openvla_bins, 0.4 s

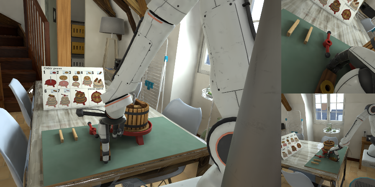R -148 226 779, -9 96 26, -21 -27 94, 122, tips 21 -6 177, 33 138 178, 9 138 178, -14 57 94, -31 56 84. Base. Camera 463, 9 -96 -25

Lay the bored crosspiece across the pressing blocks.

128 128 128 128 128 128 224 128 130 128 128 126 128 128 125 128 128 128 128 128 128 128 128 128 128
